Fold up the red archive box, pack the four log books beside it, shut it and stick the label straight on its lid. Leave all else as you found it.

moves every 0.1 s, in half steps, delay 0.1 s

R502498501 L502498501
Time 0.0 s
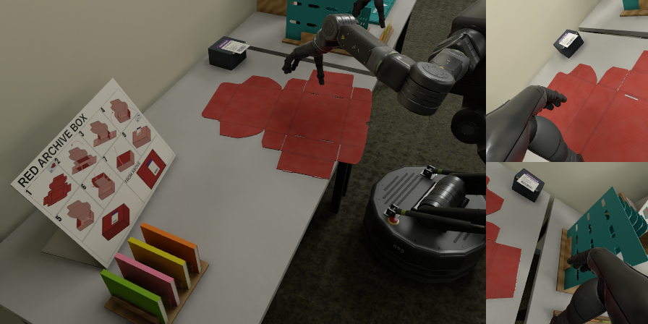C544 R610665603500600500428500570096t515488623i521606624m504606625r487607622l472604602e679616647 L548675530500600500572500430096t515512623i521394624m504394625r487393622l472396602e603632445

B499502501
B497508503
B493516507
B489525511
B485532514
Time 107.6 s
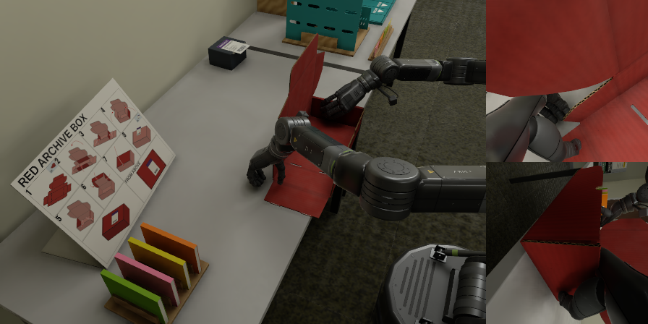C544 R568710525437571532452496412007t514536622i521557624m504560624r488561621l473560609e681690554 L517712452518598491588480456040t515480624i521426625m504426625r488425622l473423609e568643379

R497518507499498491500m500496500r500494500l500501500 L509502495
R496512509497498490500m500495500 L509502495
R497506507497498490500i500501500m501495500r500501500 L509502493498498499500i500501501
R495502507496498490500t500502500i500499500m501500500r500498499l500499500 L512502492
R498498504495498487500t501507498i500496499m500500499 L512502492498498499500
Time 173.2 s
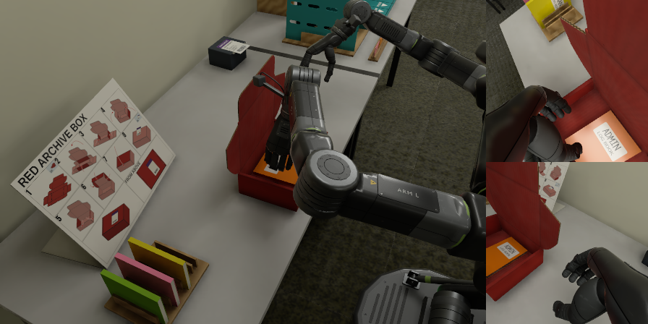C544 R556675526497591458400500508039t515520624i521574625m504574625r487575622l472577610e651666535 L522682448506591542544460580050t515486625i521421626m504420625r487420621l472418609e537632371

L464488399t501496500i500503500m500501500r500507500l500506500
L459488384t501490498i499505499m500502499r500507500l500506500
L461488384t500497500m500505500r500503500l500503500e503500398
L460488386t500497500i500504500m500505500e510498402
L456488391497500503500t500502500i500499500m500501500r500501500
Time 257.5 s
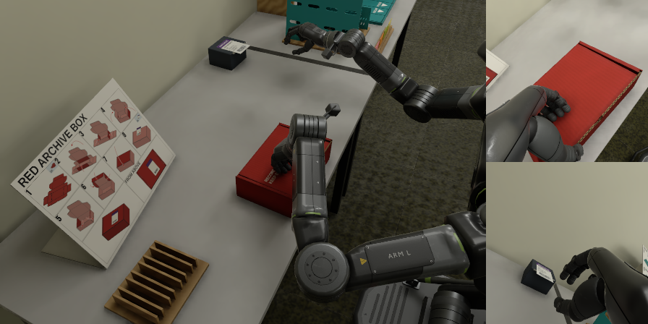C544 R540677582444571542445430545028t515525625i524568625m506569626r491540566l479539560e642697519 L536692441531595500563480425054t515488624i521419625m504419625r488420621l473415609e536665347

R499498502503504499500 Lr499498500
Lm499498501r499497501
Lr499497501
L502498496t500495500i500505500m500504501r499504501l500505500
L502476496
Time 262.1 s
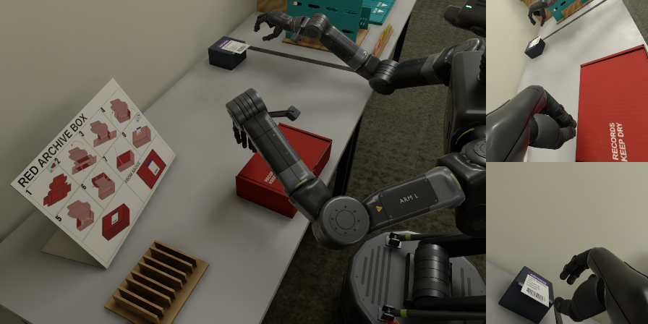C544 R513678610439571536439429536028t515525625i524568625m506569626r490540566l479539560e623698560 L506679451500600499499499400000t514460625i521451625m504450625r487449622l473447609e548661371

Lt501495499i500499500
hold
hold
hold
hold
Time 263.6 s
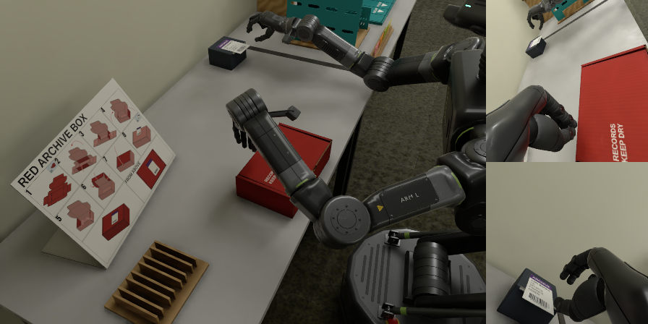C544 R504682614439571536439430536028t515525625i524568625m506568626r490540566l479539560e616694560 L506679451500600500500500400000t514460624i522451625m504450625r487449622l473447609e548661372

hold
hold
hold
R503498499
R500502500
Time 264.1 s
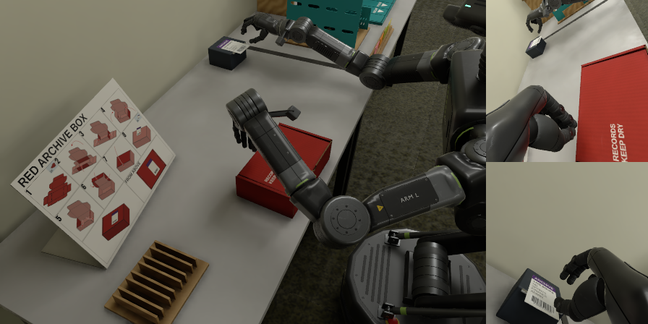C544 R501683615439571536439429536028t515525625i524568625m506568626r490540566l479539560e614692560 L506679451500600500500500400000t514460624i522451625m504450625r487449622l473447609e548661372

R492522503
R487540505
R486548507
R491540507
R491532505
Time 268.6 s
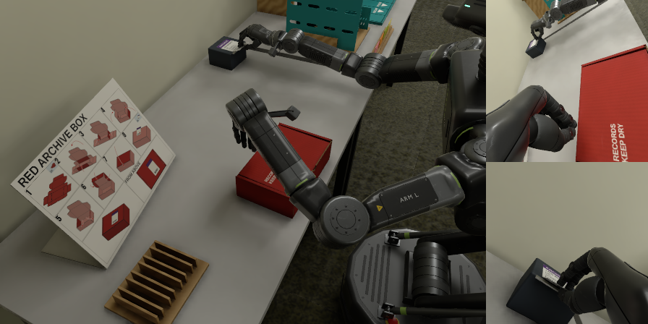C544 R495695618439571536439429536000t515541623i524553625m506553625r490541557l478541552e609690558 L506679451500600500500500400000t514460624i521451625m504450625r487449622l473447609e548661372

R505492498r500502499
hold
hold
hold
R503482499
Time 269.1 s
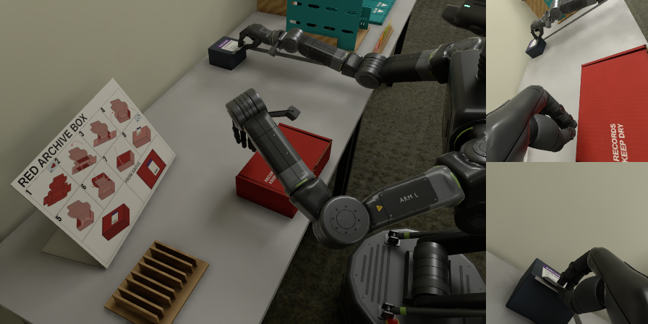C544 R495695618439571536439429536000t515541623i524553625m506553625r490543556l478541551e609690558 L506679451500600500500500400000t514460624i521451625m504450625r487449622l473447609e548661372

R497470501
R495460502
R495460502m500494497
R494454504
R494448504
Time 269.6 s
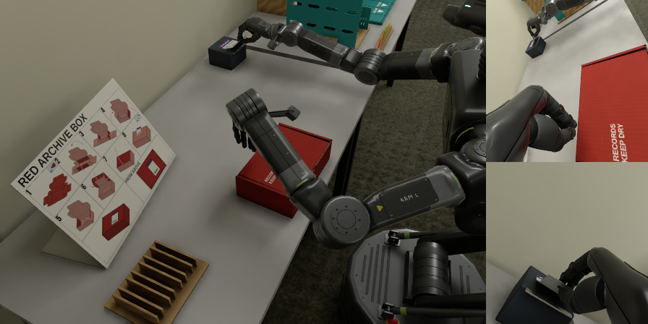C544 R494688619439571536439429536000t515541623i524552625m506552625r490543556l478541551e608687559 L506679451500600500500500400000t514460624i521451625m504450625r487449622l473447609e548661372

R497442501502500505500
R502440496504500510500
R508434490509500515500
R515432480510500517500
R526436459509500515500
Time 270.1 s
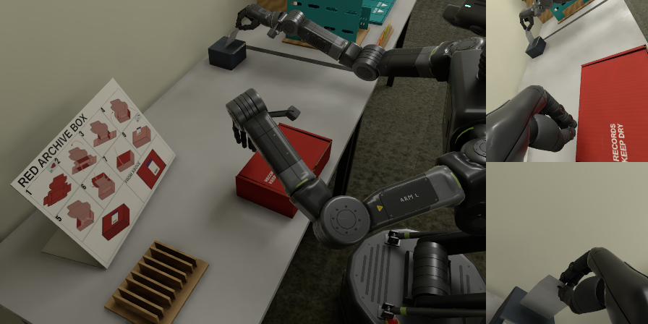C544 R494673618435565539444424533000t515541623i523552625m506552625r490543556l478541551e606683560 L506679451500600500500500400000t514460624i521451625m504450625r487449622l473447609e548661372

R534446445506500511500
R526466457504500506500
hold
R502496496 Lt500497499
Rt501512496
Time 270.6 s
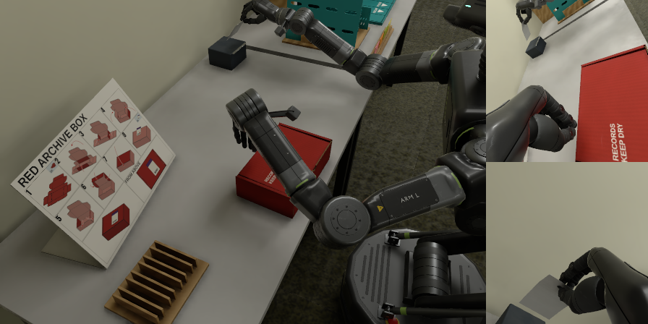C544 R499664610431559541449419530000t515541623i523552625m506552625r490543556l478541551e610691557 L506679451500600500500500400000t514460624i521451625m504450625r487449622l473447609e548661372

hold
hold
hold
B498507496
Lt500496499 B494519489
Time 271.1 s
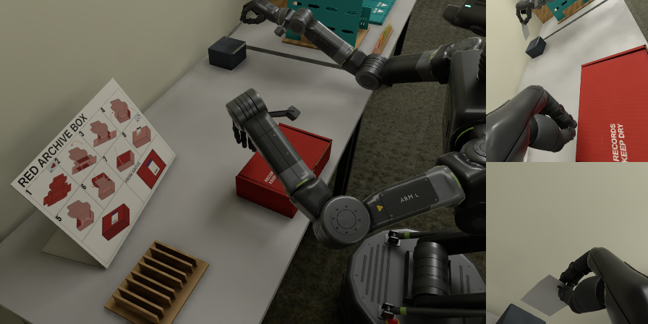C544 R498665610431559541449419530000t515541623i524552625m506552625r490543556l478541551e609691557 L506679451500600500500500400000t514460624i521451625m504450625r487449622l473447609e548661372

B490533481
B487544474
B485554469
B483559466
B483561464
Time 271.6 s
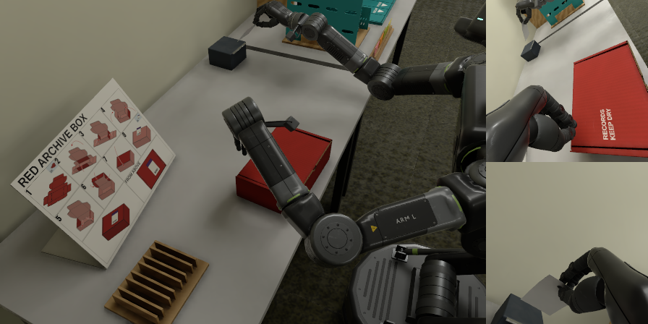C544 R512664601434559547452419534000t515541623i524552625m506552625r490543556l478541551e617691542 L506679441500600500491500400000t514460624i521451625m504450625r487449622l473447609e542661361

B484559465
B485555468
R502500501 B486548472
B489536479
Lt501496499 B493523486
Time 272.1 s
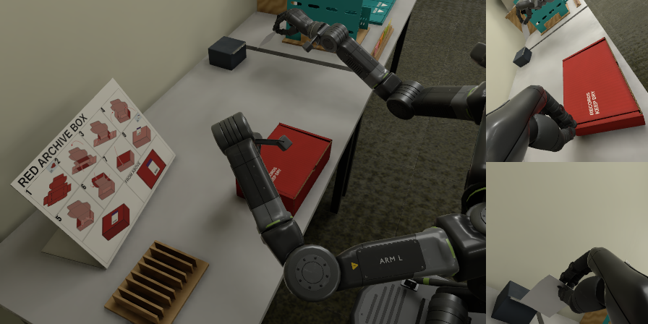C544 R529664587440559554456419539000t515541623i524552625m506552625r490543556l478541551e627691515 L504679429500600500479500402000t514460624i521451625m504450625r487449622l473447609e531661345

B497510494
hold
hold
hold
hold
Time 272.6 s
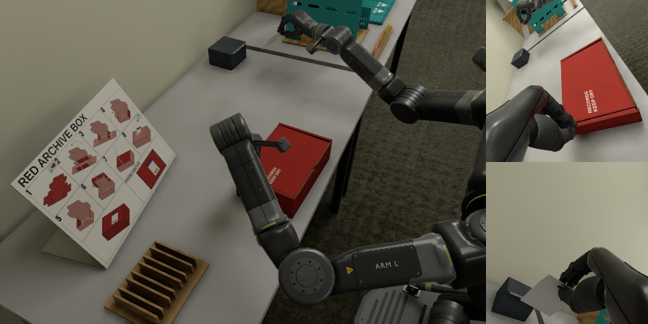C544 R532665586441559555457419540000t515541623i524552625m506552625r490543556l478541551e629691509 L504679429500600500478500403000t514460624i521451625m504450625r487449622l473447609e528661342

hold
hold
hold
hold
hold
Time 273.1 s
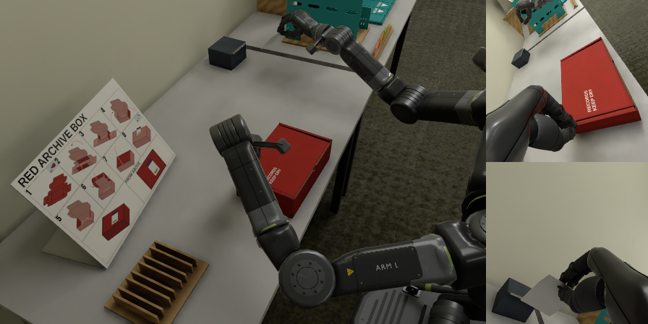C544 R532665585441559555457419540000t515541623i524552625m506552625r490543556l478541551e628691509 L504679428500600500478500402000t514460624i521451625m504450625r487449622l473447609e528661342

hold
R502500453502498501500 L503500503500502500500
R502504410501496503500 L503500508
R502508380501494503500 L504502510500504500500
R503504382501494503500 L504502510
R502506380501492503500 L505502513500504500500
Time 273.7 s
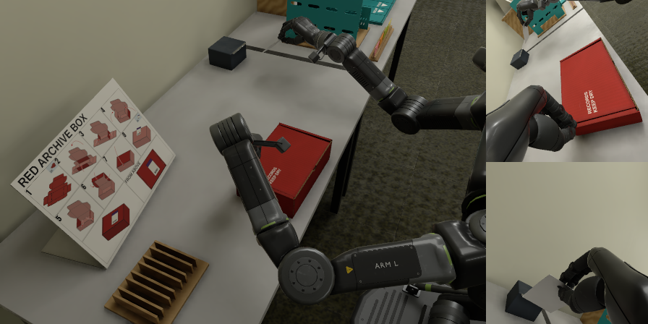C544 R532666572439558554457418539000t515541623i524552625m506552625r490543556l478541551e630699504 L504679429500600500477500403000t514460624i521451625m504450625r487449622l473447609e528661343

R501506382501492503500t500512495i498491496 L505502513500504500500
R501506382501492503500 L504502512500504500500
R501506382501494503500 L504502510500504500500
R501506382501494503500e505536452 L504502510
R501506382501494503500e513528469 L506500511502504501500
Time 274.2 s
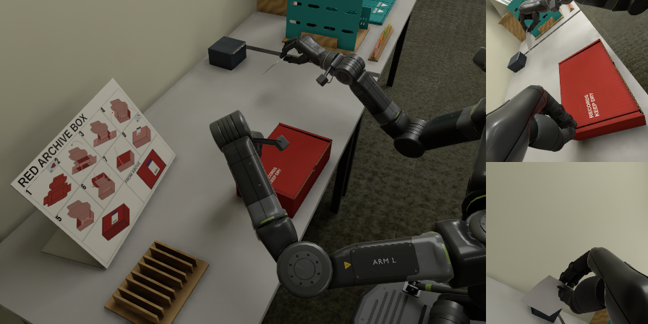C544 R532668540435556551456417535000t515541623i524551625m506552625r490543556l478541551e630714488 L505680433500600500473500404000t514460624i521451625m504450625r487449622l473447609e528661347

R501506382501494503500e519520484 L505500513502504501500
R501506382501492503500e516516487 L505502513500504500500
R501506382502492501500e512512487 L505502513500504500500
R501506386502492501500e506508490 L505502513499504502500
R502506384501494503500e503506493 L505502513499504502500
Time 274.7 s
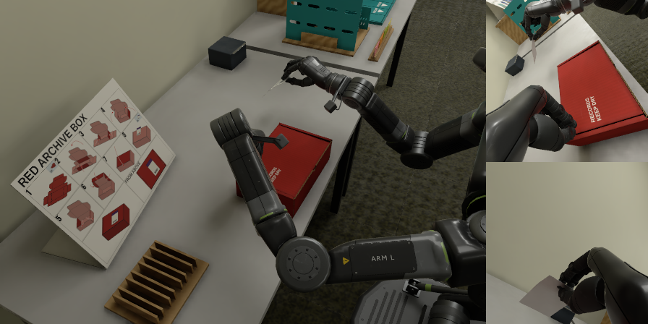C544 R531670511431554548456416531000t515541623i524551625m506552625r490543556l478541551e634718484 L506681436500600500470500405000t514460624i521451625m504450625r487449622l473447609e528662350

R502506384501494503500e497504492 L504502512500504500500
R502508384501492503500e492498499 L504500512
R500506383501492503500e484490502 L505500513500504500500
R502506384501492503500e478486502 L505502513
R502506384501494503500e469480502 L505502513500504500500
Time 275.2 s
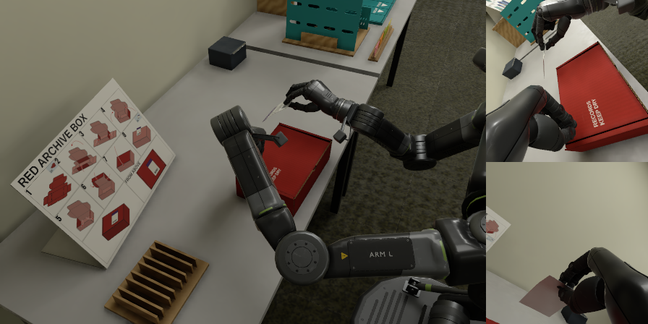C544 R531672485427552545456414528000t515541623i524551625m506552625r490543556l478541551e633718483 L507682439500600500467500406000t514460624i521451625m504450625r487449622l473447609e528662353

R504512396502494501500e470486499 L506502511502504501500
R505518414502494501500e480498485 L505502513
R510528444e501512481 L505502513500504500500
R517532470 L505500513
R522532488 L505500513499504502500
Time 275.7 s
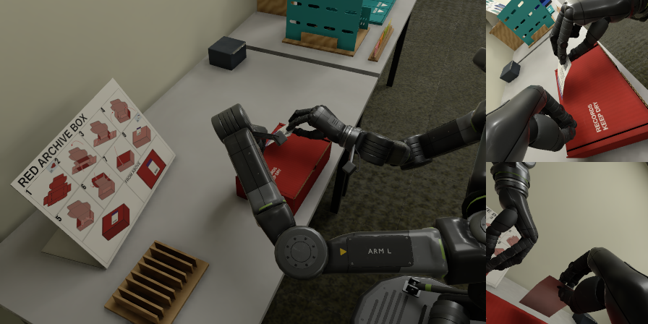C544 R532676462425550543456413525000t515541623i524551625m506552625r490543556l478541551e628716481 L507683442500600500464500407000t514460624i521451625m504450625r487449622l473447609e528662356

R526530489 L505500513499504502500
R527528487 L505500513500504500500
R525528487 L505502513500504500500
R519528491 L505502513500504500500
R513530495 L505502513500504500500
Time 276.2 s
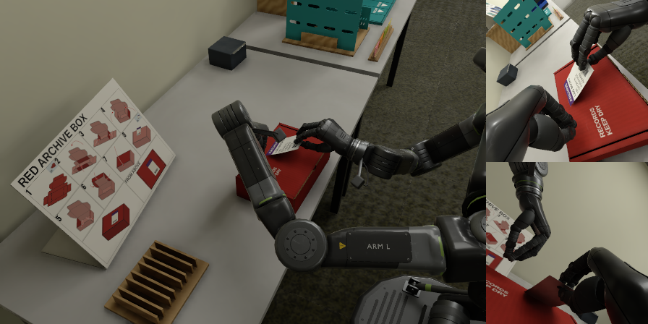C544 R537683459425550543456413525000t515541623i524551625m506552625r490543556l478541551e635721479 L508684445500600500461500408000t514460624i521451625m504450625r487449622l473447609e528662359

R510530496e520506504 L505500513500504500500
R510528496 L504502512
R508516497 L503500508
R504508500
hold
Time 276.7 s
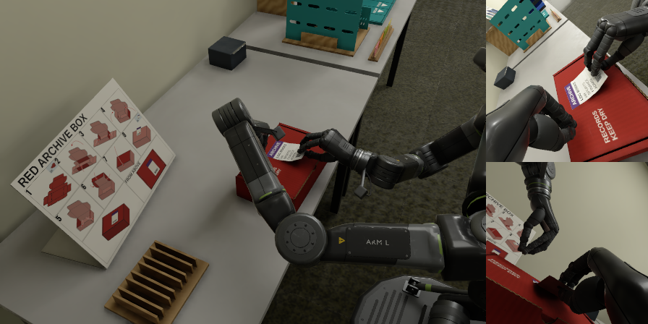C544 R540690457425550543456414525000t515541623i524551625m506552625r490543556l478541551e640722479 L509685448500600500459500409000t514460624i521451625m504450625r487449622l473447609e529662363

hold
hold
hold
hold
R501498503 L504496502
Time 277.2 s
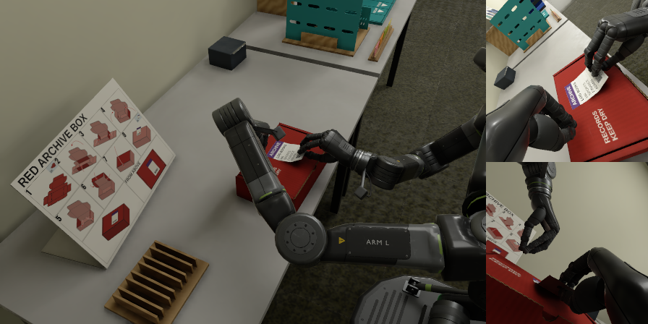C544 R540691457425550543456414525000t515541623i524551625m506552625r490543556l478541551e640722479 L509685448500600500459500409000t514460624i521451625m504450625r487449622l473447609e529662363

hold
hold
L504498502
hold
hold
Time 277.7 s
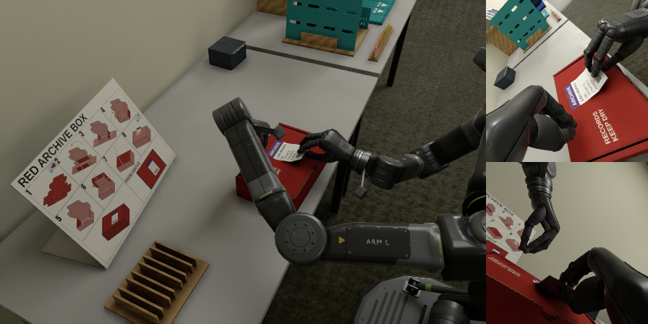C544 R540691458425550543456414525000t515541623i524551625m506552625r490543556l478541551e640722479 L509685448500600500459500409000t514460624i521451625m504450625r487449622l473447609e529662363

R500498500500506500500
R498498499500510500500
hold
hold
hold
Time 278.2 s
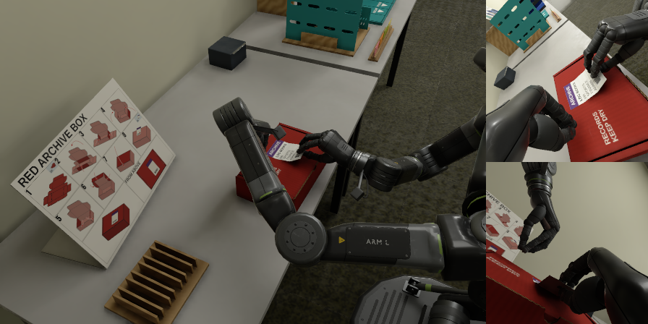C544 R539691458427550546457414526000t515541623i524551625m506552625r490543556l478541551e639723477 L509685448500600500459500409000t514460624i521451625m504450625r487449622l473447609e529662363

L527502535
L552506569
Rt502512496 L569510591
L565510585
L548518561e511504541
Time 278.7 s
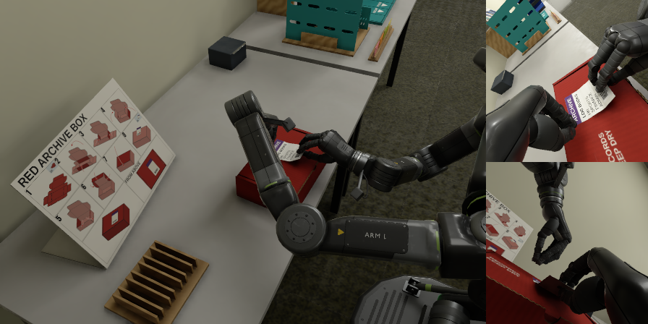C544 R539691458427550546457414527000t515541623i524551625m506552625r490543556l478541551e639723477 L518687461500600500459500409000t514460624i521451625m504450625r487449622l473447609e531663373

L528526533
L509526510i501498500
L504518502i501498500
L503512499
L503510499i500498500
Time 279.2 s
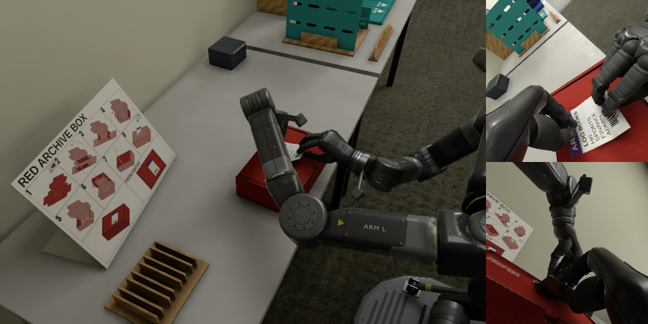C544 R539691458427550546457414527000t515541623i524551625m506552625r490543556l478541551e639723477 L523692467500600500459500409000t514460624i522451625m504450625r487449622l473447609e532664376

L501510498i500498500
L501508498i500498500
L501506498i500498500
Lt501493497i500501499m500501499
Lt501489496i500503498m500502499
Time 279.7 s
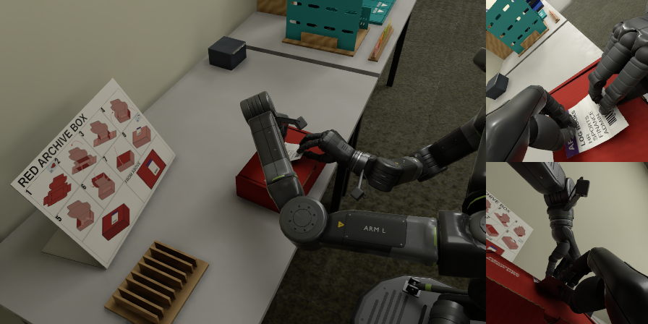C544 R539691458427550546457414527000t515541623i524551625m506552625r490543556l478541551e639723477 L523694467500600500459500409000t514460624i522451625m504450625r487449622l473447609e532665375

Lt501489496
Li499503498
Rt501506498i498496498m500497498 Lt502489496
Rt499500500i500499500m500499500
Rt500499500i500501500m500501500
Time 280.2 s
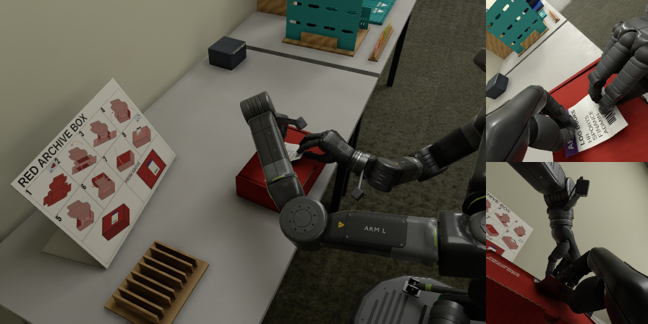C544 R539691458427550546457414527000t515541623i524551625m506552625r490543556l478541551e639723477 L523694467500600500459500409000t514459623i521452625m504451624r487449622l473447609e532666375

R502496501t500498500i500501500m500502500 Lt502488497i499504498
Rt500498500i500502500m500503500
Rt500497500i500503500m500503500
Rt500490500i500510500m500509500r500498503l500499502 Lt502489497i500503499
Rt500486500i500512500m500511500r500497504l501498505 Lt502491497i500502499
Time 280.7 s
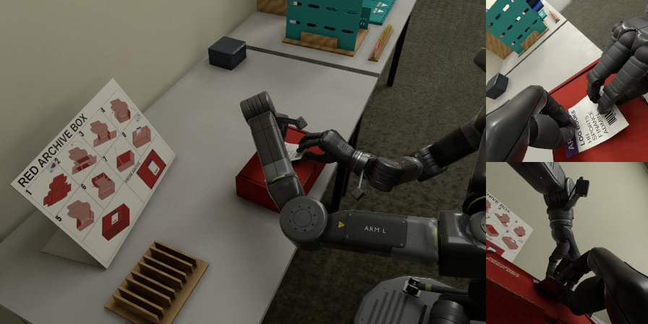C544 R539691458427550546457414526002t515538624i524554625m506556625r490543556l478541551e639723477 L523693467500600500459500409000t514459624i521452625m504451625r487449622l473447609e532665375

Rt500486500r500500505l500499504 Lt502492498m500501500
Rt500490500r500500504 L502506501t502494498i499501499
Rt500493500r500500502l500500502
Rt500494501r500500502
Rr500500502 Lt502490497i500503498
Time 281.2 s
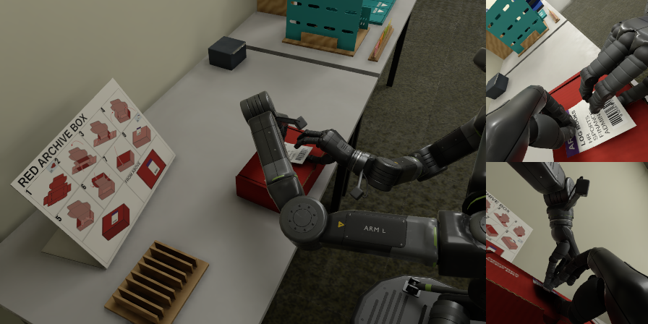C544 R539690458427550546458413526027t515524623i524566625m506566625r490541562l478540557e638723477 L523693467500600500459500409000t514459624i521451625m504451625r487449622l473447609e532665376

R503500497t500495501r500500502l500500502 Li500504498
R506500496t499496501r500500502
R509500495l501500501 Lt502494498i500501499
R514498493500500500500t499497501r500499501l501500501
R520496489r500499501
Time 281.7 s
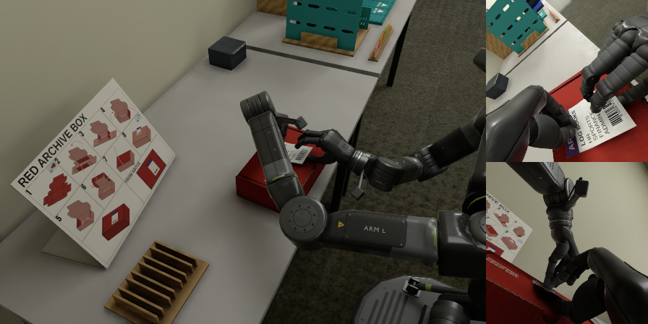C544 R540690458427550546458413526026t515524624i524566625m506566625r490541565l478540559e639723477 L523693467500600500459500409000t514459624i521451625m504451625r487449622l473447609e532665376

R527494487l500499501 Lt501492498i499502499
R528492490t499498500
R521492496t500501500
R512496498t500505500
Li500502499
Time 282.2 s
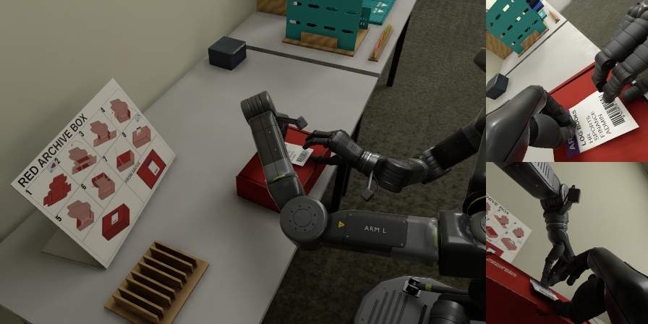C544 R545689456427550546458413526028t515523625i524566625m506566625r490540566l478539560e641724476 L523693467500600500459500409000t514459624i521451625m504451625r487449622l473447609e532665376

hold
hold
Lt502494498
hold
hold
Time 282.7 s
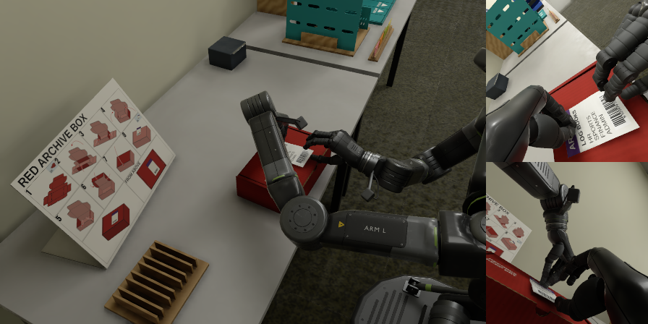C544 R545689456427550546458413526024t515527625i524566625m506566625r490540566l478539560e641724475 L523693467500600500459500409000t514459624i521451625m504451625r487449622l473447609e532665376

Lt502493498
hold
hold
R513490542493500495500t500495499i500506500m500506500e510488532
R522484583487500488500t500489499i500512500m500511500e523478559
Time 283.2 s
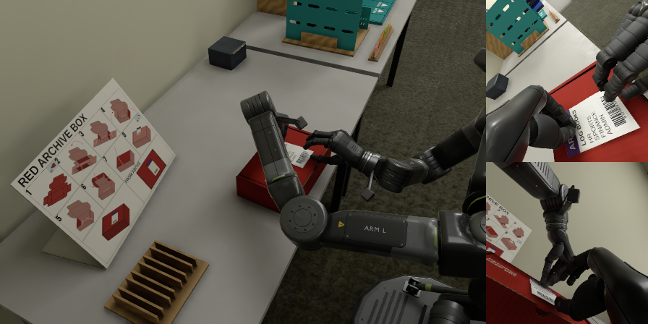C544 R545689456427550546457414527025t515526625i524566625m506567625r490540566l478539560e641724475 L523693467500600500459500409000t514459624i521451625m504451625r487449622l473447609e532665376

R518480598482500482500t500486500i500515500m500514500e515472564
R503486581478498476500m500510500
R486490559475498472500
R477494547473498472500
R471496538473498472500
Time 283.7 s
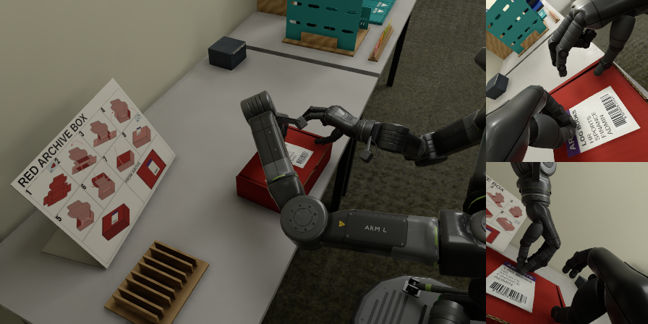C544 R546687475437570535443429540055t515512625i524582625m506582625r490540566l478539560e642719487 L523693467500600500459500409000t514459624i521451625m504451625r487449622l473447609e532665376

R470496535473498472500
R471496534473498472500
R474498532472498473500e452466513
R483502525472498473500
R491504516473498472500
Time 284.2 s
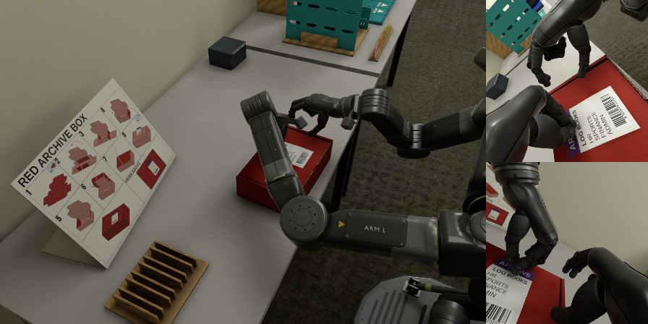C544 R540688483456589515428455553055t515512625i524582625m506582625r490540566l478539560e630712490 L523693467500600500459500409000t514459624i521451625m504451625r487449622l473447609e532665376

R500508506473498472500
R504508502473498472500e471472508
R506512500473498472500e477468519
R507510499474498474500e481470516
R505514498479498478500
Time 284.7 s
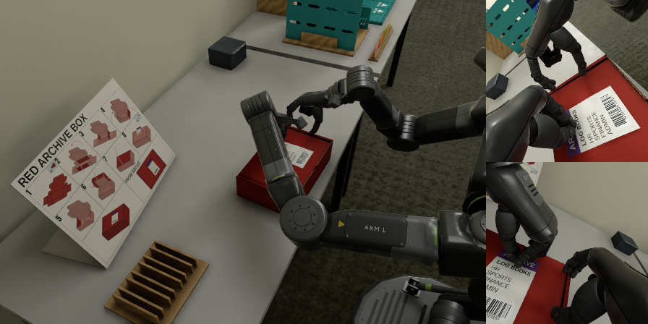C544 R541691484479597492420487558055t515512625i524582625m506582625r490540566l478539560e622705492 L523693467500600500459500409000t514459624i521451625m504451625r487449622l473447609e532665375

R503514497485498485500
R503520499
R502520501
R503520499
hold
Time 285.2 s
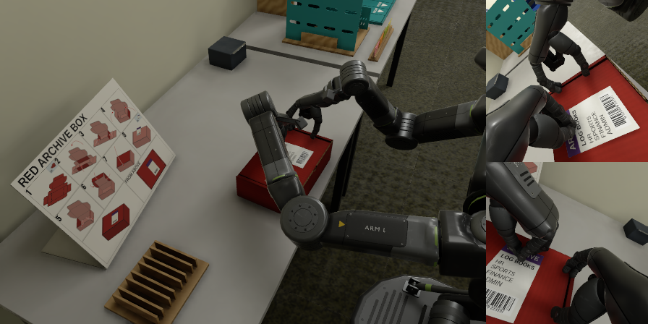C544 R541693483486598483418498558055t515512625i524582625m507582624r490540566l478539560e620703492 L523693467500600500459500409000t513459624i521451625m504451625r487449622l473447609e532665375

R503516499
Rm499500503
Rm499501503
L502506512
Rm499501503 L504504532
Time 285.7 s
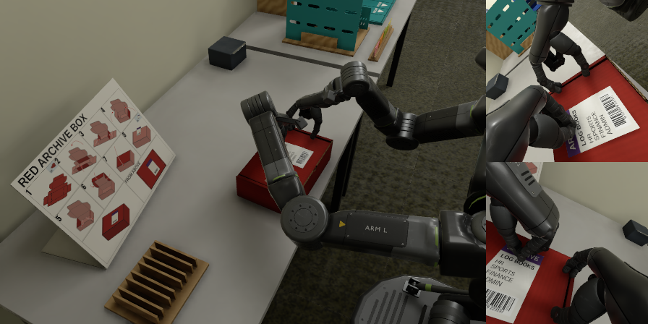C544 R541693483485598484418497558055t515511625i524582625m507582624r490540566l478539560e621704492 L523693467500600500459500409000t514459624i521451625m504451625r487449622l473447609e532665376

L520504534
L543506511
Rm498502504 L559506483t502493498
L565506468
Rm498503503 L566506465t503492497i500502499m500505499r500504500l500504500
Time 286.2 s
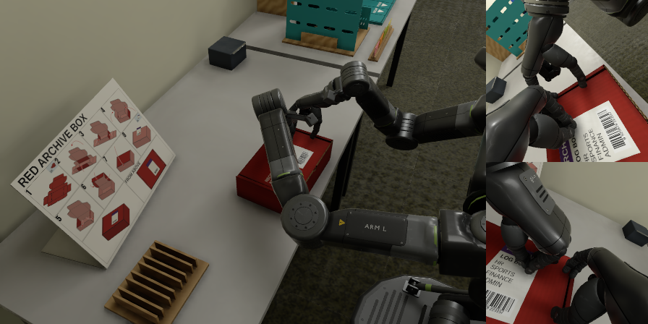C544 R541693483485598484418497558055t515511625i524582625m506581626r490540566l478539560e621704492 L532694468500600500459500409000t512459624i521452625m504450625r487449622l473447609e532667375

L566506465e492516458
Rm499504502 L548506461t503496499i500499500m500501500r500501499l500502500
L516504455m500497500r500497499l500498500
L482504465m501500500r500498500l499500500
L455502494t502494499m500499500r500498500l500498500
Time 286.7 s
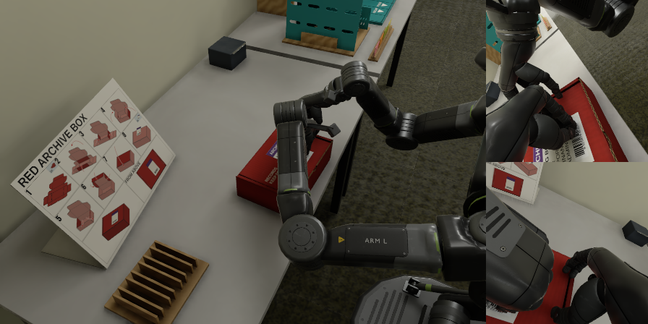C544 R541693483485598484418497558055t515511625i524582625m506582626r490540566l478539560e621704492 L541694460500600500459500409000t513460625i521452625m504451625r487451621l473449609e531670367

L441502521t502493498i500501499l500498500
L436502534i500501499m500500499r500499500
L437502526
Rm499504502 L440502510
L460502488t502493498m500502499
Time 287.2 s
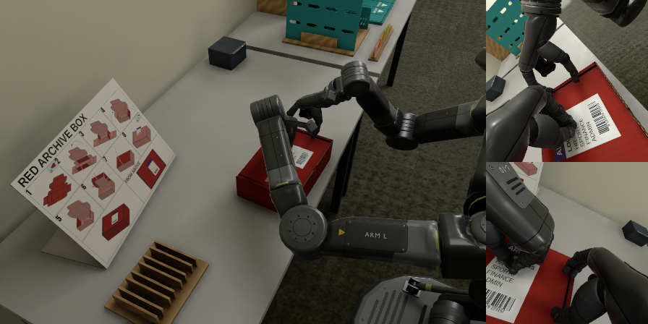C544 R541693483485598484418497558055t515511625i524582625m506582625r490540566l478539560e621704492 L527694464501600500459500409000t513458624i521451625m504450625r487449621l472447609e531668371

L496504468i500502499
L528506458
L551506456e492514445
L560506460i499501500
Rm499505502 L565506464
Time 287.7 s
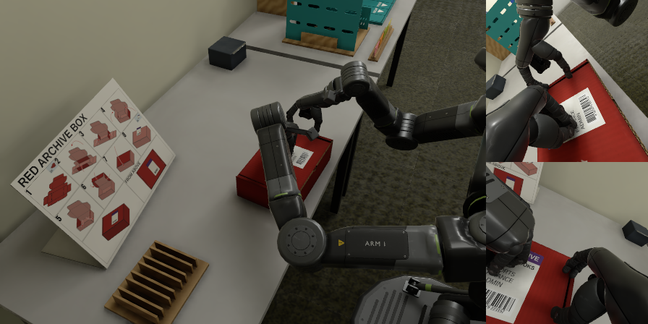C544 R541693483485598484418497558055t515511625i524582625m506582625r490540566l478539560e621704492 L530694456500600500459500409000t512458624i521452625m504450625r487449621l472447609e530669365

L553506472
L530504484t503491497i500504498
Li500504498
Rm498505502
Lt503494498i500501499
